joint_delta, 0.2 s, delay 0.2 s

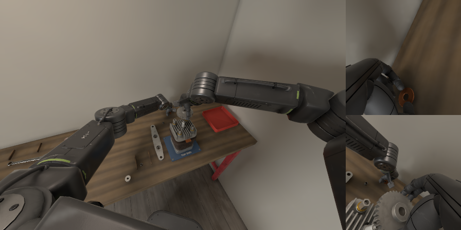R joints 97 20 -94 105 63 -69 65, 508 55 1061, -1 0 -100, 89 45 -1, 61, tips 13 2 105, 20 76 106, 5 75 105, -8 34 48, -18 34 43. L joints 68 21 -88 45 58 -38 34, 705 182 825, 0 0 -100, -100 7 0, 13, tips 15 -21 91, 15 -56 92, 5 -36 58, -8 -34 52, -18 -33 47. Torso joints 756. Base. Camera 134 19 1427, 67 16 -72, 23 -97 0

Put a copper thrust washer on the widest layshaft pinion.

R501500501501501499500485t501519499i500491500m500491499r500500500l501499501 L540659515765553445403487t500496498i501507497m500500498r500500498l501500498 B500500500
